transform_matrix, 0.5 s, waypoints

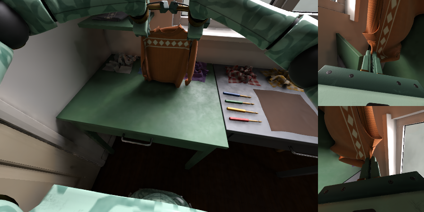R 747 -52 1078, 75 1 -66, 66 3 75, 3. L 745 141 1078, 75 -1 -67, -67 3 -75, 4. Base. Head 8 52. Camera 183 10 1268, 61 8 -79, 14 -99 0
right matrix: -0.023 0.660 0.751 0.747 1.000 0.026 0.008 -0.052 -0.014 0.751 -0.660 1.078; gripper: 0.003
left matrix: -0.029 -0.666 0.746 0.745 -0.999 0.033 -0.010 0.141 -0.018 -0.745 -0.666 1.078; gripper: 0.004
base: 0.000 0.000 0.000
head: 0.138 0.909

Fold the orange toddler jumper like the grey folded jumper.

right matrix: -0.025 0.662 0.749 0.712 1.000 0.030 0.008 -0.052 -0.017 0.749 -0.662 1.048; gripper: 0.006
left matrix: -0.054 -0.662 0.748 0.710 -0.997 0.083 0.002 0.141 -0.063 -0.745 -0.664 1.049; gripper: 0.006
head: 0.139 0.907
